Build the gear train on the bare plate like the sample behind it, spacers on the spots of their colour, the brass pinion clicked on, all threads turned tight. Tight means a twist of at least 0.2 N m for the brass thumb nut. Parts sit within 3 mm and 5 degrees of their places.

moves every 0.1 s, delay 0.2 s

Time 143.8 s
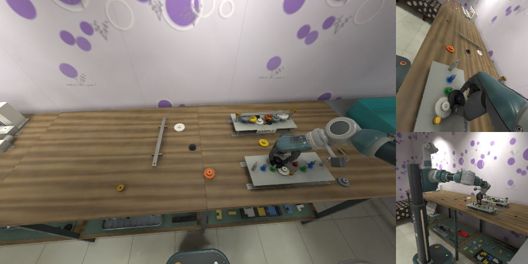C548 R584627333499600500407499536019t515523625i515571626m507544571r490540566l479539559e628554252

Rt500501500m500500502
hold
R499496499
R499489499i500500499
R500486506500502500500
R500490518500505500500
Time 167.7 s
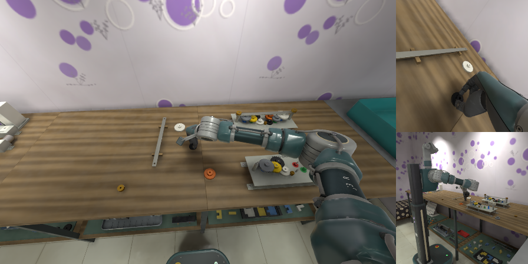C548 R498637361500600500452500588005t515533624i515563626m506544564r490541557l479540552e586577309

R547482482e542483471
R551487481r500502499l500501499e543485465
R551489480e541485461
R551490480e539484457
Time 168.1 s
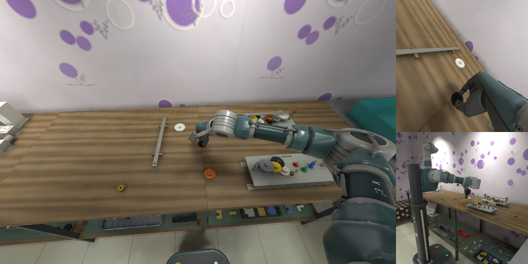C548 R511627356500600500452500588005t515533624i515563626m506545563r490542556l478541551e599570302

R551490480
R551489481
R551490480
R552490480
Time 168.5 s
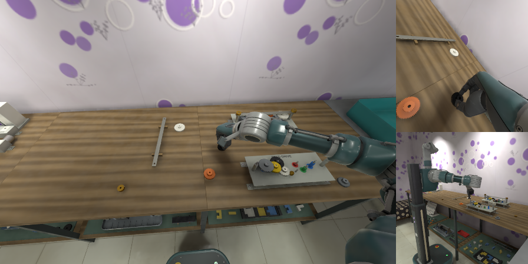C548 R532623348500600500452500588005t515533624i515563626m506545563r490543556l478542551e615564285

R552490480
R551489480
R551490481
R551490481
